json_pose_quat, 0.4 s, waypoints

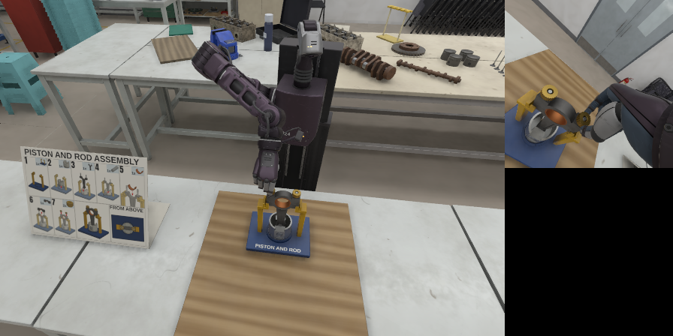R 489 0 227, -1 1 -100, 99 14 -1, 8, tips 7 24 104, 13 53 105, 5 37 57, -8 34 51, -18 33 46. Base. Camera 998 111 789, -70 -23 -68, -30 95 0
{"arm": {"position": [0.489, 0.000, 0.227], "rotation": [0.006, -0.656, -0.755, 0.000], "gripper": 0.008, "thumb": [0.007, 0.024, 0.104], "index": [0.013, 0.053, 0.105], "middle": [0.005, 0.037, 0.057], "ring": [-0.008, 0.034, 0.051], "little": [-0.018, 0.033, 0.046]}, "base": [0.000, 0.000, 0.000]}

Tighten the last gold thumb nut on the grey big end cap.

{"arm": {"position": [0.488, 0.002, 0.228], "rotation": [0.002, -0.845, -0.534, -0.001], "gripper": 0.000, "thumb": [0.009, 0.026, 0.103], "index": [0.014, 0.052, 0.105], "middle": [0.005, 0.036, 0.055], "ring": [-0.008, 0.034, 0.050], "little": [-0.017, 0.033, 0.045]}}
